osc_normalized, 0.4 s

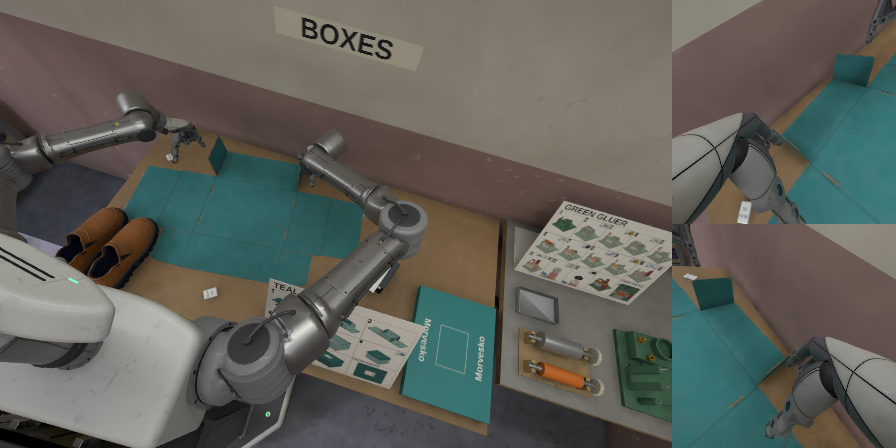R 712 -147 164, -25 7 -97, 88 44 -20, 55, tips 11 8 137, 19 113 134, 6 46 78, -11 42 68. L 681 277 164, -24 -10 -97, -93 31 20, 72, tips 9 10 133, 16 -108 135, 6 -47 80, -11 -43 71. Base. Camera 86 -316 1062, 46 3 -89, 23 -97 9

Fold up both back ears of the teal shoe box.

[0.000, 0.000, 0.000, 0.000, 0.000, 0.000, -0.41, 0.000, -0.018, -0.003, 0.000, 0.000, 0.000, -0.001, 0.005, 0.006, 0.000, 0.010, 0.007, 0.000, 0.000, 0.000, 0.000, 0.000, 0.000, -0.39, 0.000, 0.000, 0.000, 0.000, 0.000, 0.000, 0.000, 0.000, 0.000, 0.000, 0.000, 0.000, 0.000, 0.000, 0.000]
